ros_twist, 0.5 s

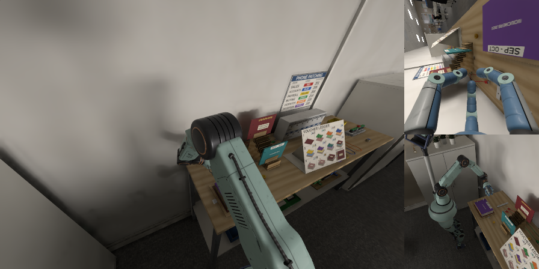R 493 -164 171, -9 -89 -44, 55 32 -77, 21, tips 0 -18 147, 16 10 146, -16 9 147. Base. Camera 49 174 738, 75 -33 -57, -40 -91 0

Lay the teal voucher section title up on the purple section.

twist: {linear: {x: -0.004, y: -0.123, z: 0.032}, angular: {x: 0.10, y: -0.69, z: -0.14}}
gripper: {position: 0.021}
thumb: {thumb_x: 0.000, thumb_y: 0.000, thumb_z: 0.000}
index: {index_x: 0.000, index_y: 0.000, index_z: 0.000}
middle: {middle_x: 0.000, middle_y: 0.000, middle_z: 0.000}
cmd_vel: {linear: {x: 0.000, y: 0.000}, angular: {z: 0.000}}
